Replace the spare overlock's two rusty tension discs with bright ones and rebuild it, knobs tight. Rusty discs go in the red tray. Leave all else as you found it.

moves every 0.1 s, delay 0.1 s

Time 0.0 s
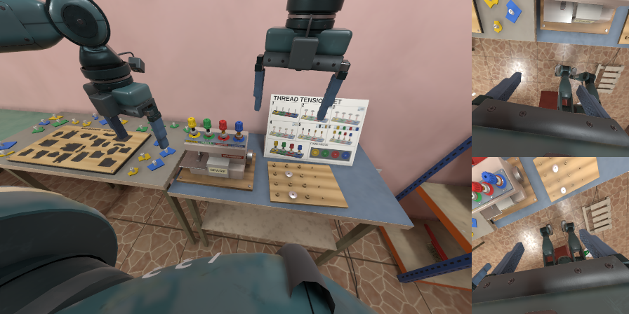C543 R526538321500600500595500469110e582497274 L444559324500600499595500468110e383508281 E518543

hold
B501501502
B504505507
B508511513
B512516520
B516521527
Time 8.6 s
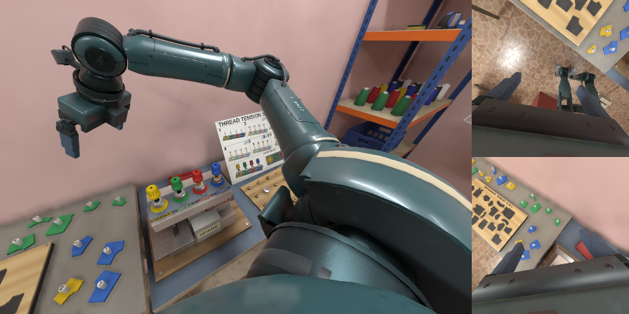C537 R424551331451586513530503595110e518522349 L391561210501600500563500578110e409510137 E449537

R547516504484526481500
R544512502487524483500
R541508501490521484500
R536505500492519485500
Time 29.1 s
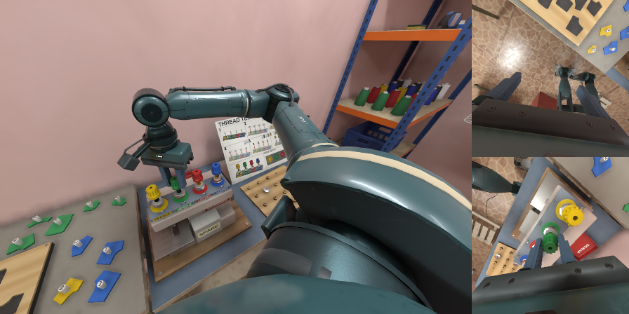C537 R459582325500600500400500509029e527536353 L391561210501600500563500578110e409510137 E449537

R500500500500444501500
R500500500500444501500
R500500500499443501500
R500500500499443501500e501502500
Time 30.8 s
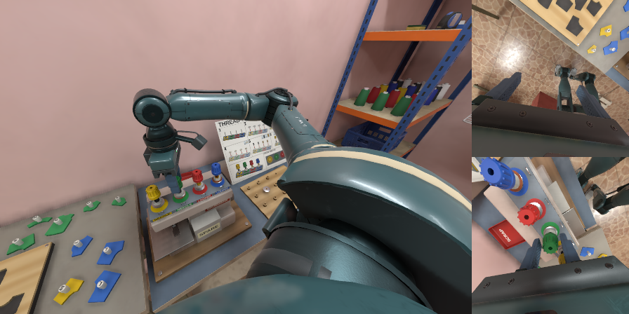C537 R459583325499600500517500401038e527539353 L391562210501600500563500578110e409510137 E449537

R500500500500550499500e500496500
R500500500500556499500
R500500499500556499500
R500500500500556500500
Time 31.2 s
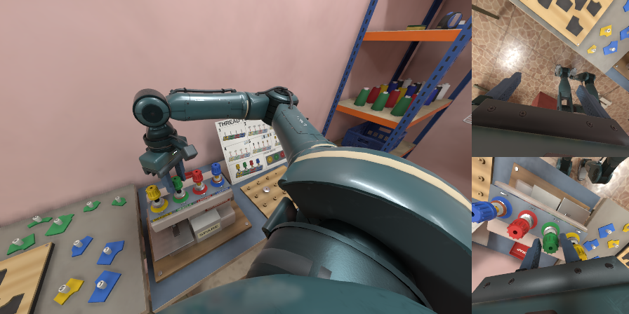C537 R459583325500600499448499414038e527538353 L391562210501600500563500578110e409511137 E449537

R500500500501557500500e499495499
R500500500501557499500
R500500500500556499500
R500500500500556500500
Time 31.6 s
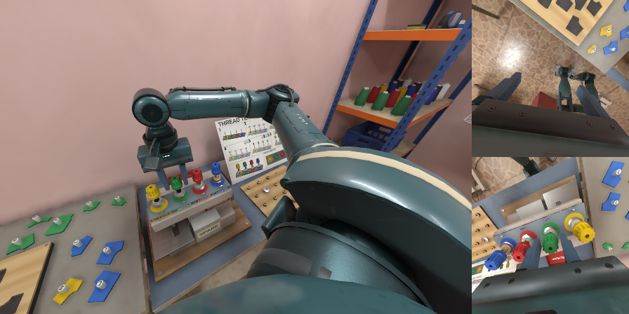C537 R459582325500600500405500470038e527536353 L391561210501600500563500578110e409510137 E449537

R500500500500557500500e502495500
R500500500500556499500
R500500500500556499500
R500500500500556499500
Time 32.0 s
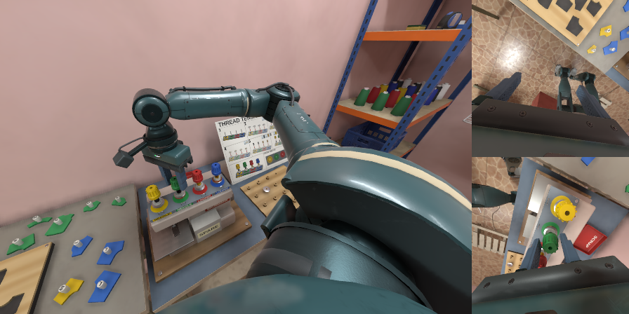C537 R459583325500600499413501549038e528536353 L391561210500600500563500578110e409510137 E449537

R500500500500557500500e500496499
R500500500500557500500
R500500500500557500500
R500500500500556499500
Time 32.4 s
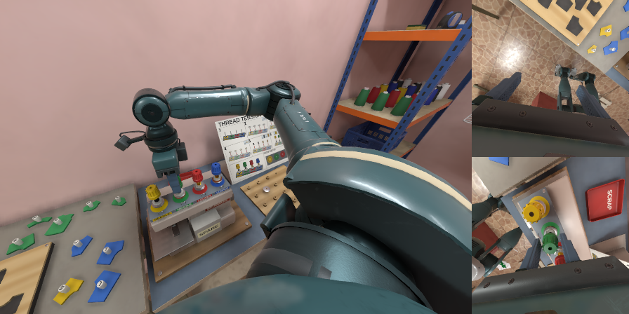C537 R459582325500600499477501597038e528534353 L391561210501600500563500578110e409510137 E449537

R500500500500556499500e501496500
R500500500500556499500
R500500500501557500500
R500500500501557500500e500495499
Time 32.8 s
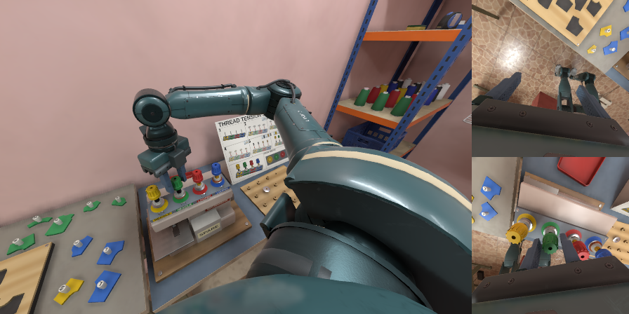C537 R459583325500600499555501583038e528534353 L391562210500600500563500578110e409510137 E449537

R500500500500557500500
R500500500500557500500
R500500500500557500500
R500499500500556500500e500495499
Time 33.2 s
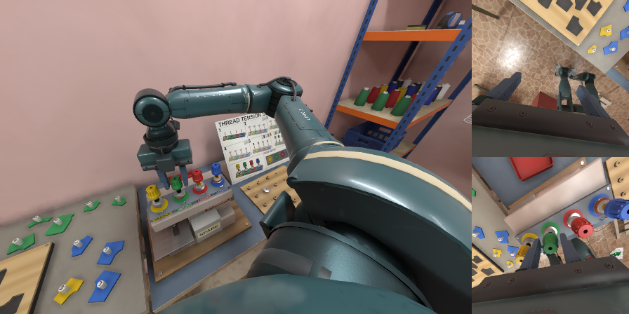C537 R459583325499600499600501505038e528532352 L391561210501600500563500578110e409510137 E449537

R500499500500556500500
R500500500500556499500
R500501500500544499500
R500500500500522500500
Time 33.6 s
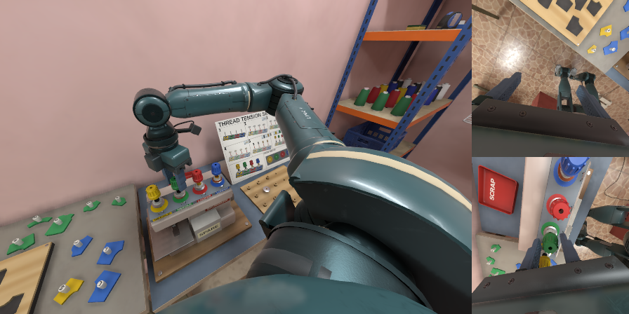C537 R459583325500600499573500432038e528531352 L391561210501600500563500578110e409510137 E449537

hold
hold
R500500500500500500500
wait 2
R500500500500500500462
hold
